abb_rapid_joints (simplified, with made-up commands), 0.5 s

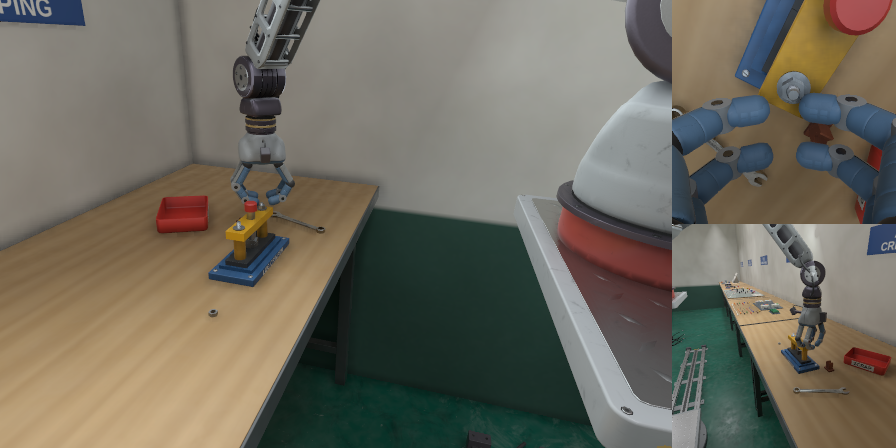R joints 35 63 79 0 39 -64, 707 -379 95, 0 0 -100, 87 49 0, 17, tips 18 -16 131, 18 17 132, -18 16 130, -18 -16 130. Torso joints 577. Base. Camera 369 400 416, 21 -89 -40, -97 -24 4
MoveAbsJ [35.0,62.7,78.9,-0.4,38.5,-64.3], v10, fine, tool0;
g_MoveTo 17.4;
Set_thumb [18.2,-16.0,130.7];
Set_index [18.4,17.4,131.5];
Set_middle [-18.4,15.8,130.3];
Set_ring [-18.4,-15.8,130.2];
Set_torso [576.6];
Set_base [0.0,0.0,0.0];

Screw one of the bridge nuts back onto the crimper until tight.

MoveAbsJ [33.5,61.4,82.3,-0.4,36.4,-62.6], v50, fine, tool0;
g_MoveTo 15.4;
Set_thumb [18.5,-15.7,130.4];
Set_index [18.4,16.1,130.2];
Set_middle [-18.4,15.9,130.2];
Set_ring [-18.4,-15.6,130.2];
Set_base [0.0,-0.1,0.0];
